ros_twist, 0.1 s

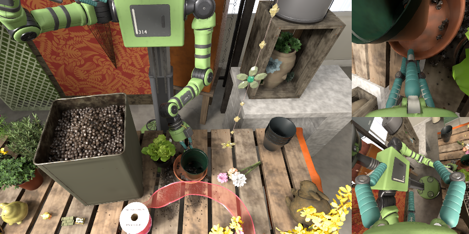R 329 -103 643, -35 80 -48, 93 37 -5, 102. L 495 154 27, 41 40 -82, 46 -87 -19, 14. Camera 970 96 867, -63 0 -78, 1 100 -2

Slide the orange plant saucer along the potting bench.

right_twist: {linear: {x: 0.000, y: 0.000, z: 0.000}, angular: {x: 0.00, y: 0.00, z: 0.00}}
right_gripper: {position: 0.102}
left_twist: {linear: {x: 0.000, y: 0.000, z: 0.000}, angular: {x: 0.00, y: 0.00, z: 0.00}}
left_gripper: {position: 0.014}
